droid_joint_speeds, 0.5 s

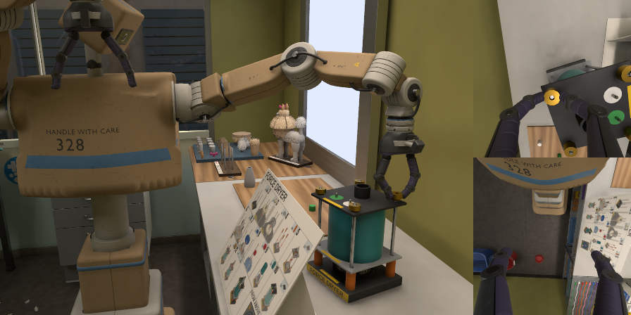R joints 152 -18 -127 47 48 108 -169, 283 45 523, 0 0 -100, 0 100 0, 126, tips 0 -74 146, 0 74 147. L joints -46 126 1 42 -66 54 163, 321 708 246, 6 0 -100, 1 -100 0, 19, tips 0 18 146, 0 -18 146. Torso joints 530. Base. Camera 1141 189 576, -95 16 -26, 17 99 -2

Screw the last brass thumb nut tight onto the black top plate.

[0.00, 0.00, 0.00, 0.00, 0.00, 0.00, 0.00, 0.00, 0.000, 0.000, 0.000, 0.000, 0.000, 0.000, -0.19, 0.10, -0.12, -0.14, 0.08, 0.23, 0.05, 0.97, 0.000, -0.004, -0.002, 0.000, 0.006, -0.003, 0.000, 0.000, 0.000, 0.000]
